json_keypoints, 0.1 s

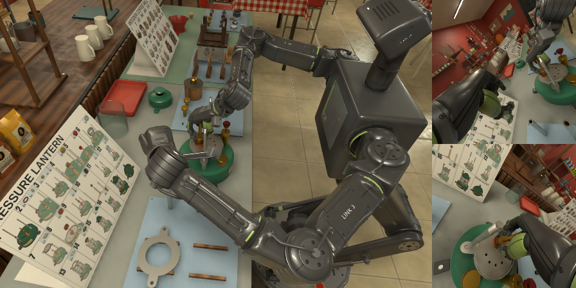R 493 5 129, 0 0 -100, 95 -30 0, 15, tips 12 31 124, 24 60 125, 6 62 124, -10 43 56, -22 42 51. L 563 191 244, 14 -36 -92, -36 85 -39, 24, tips 15 -20 124, 15 -74 125, 7 -44 74, -10 -40 66, -21 -39 60. Base. Camera 408 705 808, 3 -71 -71, -99 -9 5
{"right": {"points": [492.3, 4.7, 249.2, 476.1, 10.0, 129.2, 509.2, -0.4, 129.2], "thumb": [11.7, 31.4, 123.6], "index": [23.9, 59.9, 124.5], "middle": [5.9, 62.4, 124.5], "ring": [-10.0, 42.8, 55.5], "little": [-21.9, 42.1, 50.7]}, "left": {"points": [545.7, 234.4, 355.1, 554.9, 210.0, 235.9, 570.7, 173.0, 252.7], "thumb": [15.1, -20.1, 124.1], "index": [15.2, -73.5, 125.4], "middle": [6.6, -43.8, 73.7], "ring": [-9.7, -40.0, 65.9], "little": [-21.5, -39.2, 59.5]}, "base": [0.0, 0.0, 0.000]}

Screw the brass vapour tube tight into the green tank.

{"right": {"points": [494.2, 4.8, 250.1, 485.1, 8.7, 130.1, 503.8, 1.0, 130.2], "thumb": [22.7, 61.4, 110.6], "index": [21.2, 48.0, 119.7], "middle": [5.5, 49.2, 118.3], "ring": [-10.1, 43.0, 55.2], "little": [-21.6, 42.1, 50.7]}, "left": {"points": [546.0, 234.3, 354.9, 555.2, 209.9, 235.8, 570.9, 173.0, 252.5], "thumb": [15.2, -20.2, 124.2], "index": [15.4, -74.3, 125.5], "middle": [6.6, -43.8, 73.9], "ring": [-9.8, -40.0, 65.7], "little": [-20.7, -39.3, 59.0]}}
